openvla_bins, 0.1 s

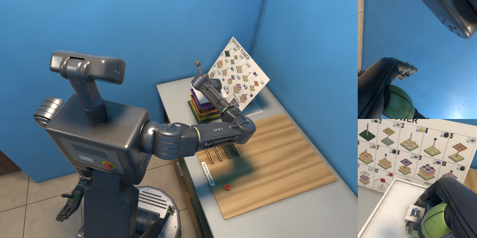R 166 -166 1276, -14 19 97, 96 -21 17, 15, tips 15 25 125, 15 65 126, 7 45 63, -10 43 56, -22 42 51. L -565 432 1150, -34 -4 -94, 7 -100 2, 96, tips 15 12 123, 21 -106 124, 4 -106 125, -13 -107 122, -28 -104 102. Base. Camera 1854, -1 -64 -77

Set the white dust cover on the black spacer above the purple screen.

128 128 127 128 128 128 1 127 123 129 127 133 129 128 128 128 128 128 128 128 128 128 128 128 128 128 128 128 255 128 128 128 128 128 128 128 128 128 128 128 128 128 128 128 128 128 128
